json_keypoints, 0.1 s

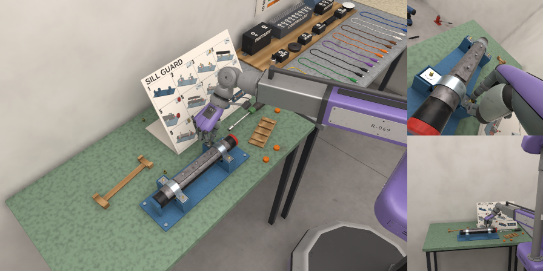R 671 269 80, 1 0 -100, 6 100 0, 0, tips 15 38 123, 17 58 122, 7 35 81, -8 30 75, -17 32 65. Base. Camera 198 811 929, 45 -48 -75, -75 -66 -2
{"arm": {"points": [670.4, 269.1, 200.3, 670.5, 259.2, 80.3, 671.8, 279.2, 80.3], "thumb": [15.5, 38.2, 122.8], "index": [16.7, 58.4, 121.6], "middle": [6.5, 35.5, 81.0], "ring": [-8.2, 29.8, 74.8], "little": [-17.4, 31.9, 64.8]}, "base": [0.0, 0.0, 0.000]}

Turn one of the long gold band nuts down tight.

{"arm": {"points": [670.4, 268.9, 200.6, 670.5, 259.0, 80.6, 671.8, 279.0, 80.6], "thumb": [16.4, 35.6, 121.7], "index": [15.7, 63.6, 122.6], "middle": [6.5, 35.3, 81.0], "little": [-17.3, 32.0, 64.6]}, "base": [0.2, 0.0, 0.000]}
